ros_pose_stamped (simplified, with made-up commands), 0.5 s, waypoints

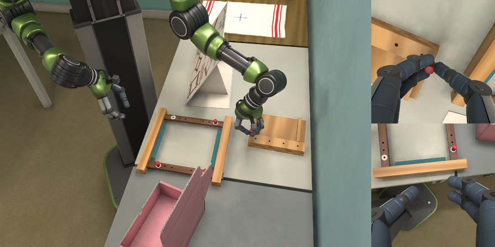R 236 -50 189, 34 36 -87, 82 -57 8, 40, tips 0 -29 145, 12 28 147, -12 28 146. L 404 353 71, 3 11 -99, -33 -94 -11, 1, tips 0 9 144, 12 -7 146, -12 -11 146. Base. Camera 1054 -60 1008, -63 17 -76, 34 94 -6
right_pose: {position: {x: 0.2359, y: -0.0500, z: 0.1893}, orientation: {x: -0.852, y: -0.456, z: -0.244, w: 0.083}}
right_gripper: {position: 0.0398}
right_thumb: {thumb_x: 0.0000, thumb_y: -0.0291, thumb_z: 0.1455}
right_index: {index_x: 0.0115, index_y: 0.0277, index_z: 0.1467}
right_middle: {middle_x: -0.0115, middle_y: 0.0279, middle_z: 0.1465}
left_pose: {position: {x: 0.4039, y: 0.3529, z: 0.0710}, orientation: {x: -0.985, y: 0.167, z: -0.005, w: 0.054}}
left_gripper: {position: 0.0010}
left_thumb: {thumb_x: 0.0000, thumb_y: 0.0091, thumb_z: 0.1443}
left_index: {index_x: 0.0115, index_y: -0.0070, index_z: 0.1458}
left_middle: {middle_x: -0.0115, middle_y: -0.0110, middle_z: 0.1465}
base: {forward: 0.0000, left: 0.0000, turn_left: 0.000}

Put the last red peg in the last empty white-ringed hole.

right_pose: {position: {x: 0.2352, y: -0.0507, z: 0.1894}, orientation: {x: -0.852, y: -0.455, z: -0.244, w: 0.083}}
right_gripper: {position: 0.0403}
right_thumb: {thumb_x: 0.0000, thumb_y: -0.0294, thumb_z: 0.1454}
right_middle: {middle_x: -0.0115, middle_y: 0.0283, middle_z: 0.1464}
left_pose: {position: {x: 0.2855, y: 0.1920, z: 0.0796}, orientation: {x: -0.997, y: -0.025, z: 0.016, w: 0.067}}
left_gripper: {position: 0.0000}
left_thumb: {thumb_x: 0.0000, thumb_y: 0.0002, thumb_z: 0.1404}
left_index: {index_x: 0.0115, index_y: -0.0011, index_z: 0.1431}
left_middle: {middle_x: -0.0115, middle_y: -0.0020, middle_z: 0.1434}
base: {forward: -0.0001, left: 0.0000, turn_left: 0.000}
